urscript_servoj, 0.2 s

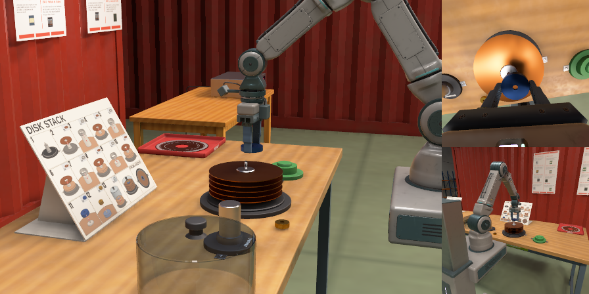R joints 9 26 12 107 -7 48 11, 542 0 159, 0 0 -100, -9 -100 0, 58. Torso joints 570. Base. Camera 149 1524 547, 29 -93 -24, -95 -30 0
servoj([0.1591, 0.4454, 0.2020, 1.8619, -0.1185, 0.8464, 0.1921])
rq_move(120)
set_torso([0.570])
set_base([0.000, 0.000, 0.0000])

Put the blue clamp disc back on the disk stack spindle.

servoj([0.1442, 0.5013, 0.2232, 1.8368, -0.1466, 0.8114, 0.1291])
rq_move(143)
set_base([0.000, 0.000, -0.0001])
